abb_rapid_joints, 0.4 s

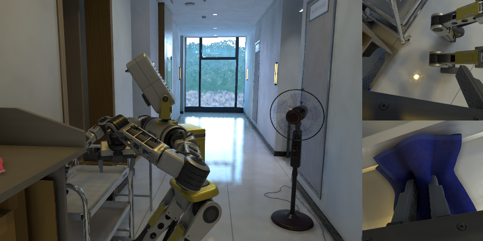R joints 88 55 -123 80 64 -45 77, 542 -428 682, 38 -24 -89, -55 -84 -1, 17. L joints 75 73 -50 126 124 -89 -40, 308 191 973, -7 -54 -84, -99 14 -1, 99. Torso joints 289. Base. Camera 513 1248 1312, -40 -91 -15, -92 40 0
T_ROB_R: MoveAbsJ [88.4,54.7,-122.9,79.7,64.2,-45.2,77.3], vmax, fine, tool0;
T_ROB_R: g_MoveTo 17.0;
T_ROB_L: MoveAbsJ [75.1,72.9,-49.7,125.6,124.3,-88.6,-40.0], vmax, fine, tool0;
T_ROB_L: g_MoveTo 99.0;
Set_torso [289.3];
Set_base [0.0,0.0,0.0];

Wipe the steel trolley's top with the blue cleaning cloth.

T_ROB_R: MoveAbsJ [84.5,72.1,-119.2,77.3,67.0,-42.5,68.7], vmax, fine, tool0;
T_ROB_R: g_MoveTo 9.8;
T_ROB_L: MoveAbsJ [75.0,72.8,-49.8,125.6,124.0,-88.5,-40.0], vmax, fine, tool0;
Set_torso [290.7];
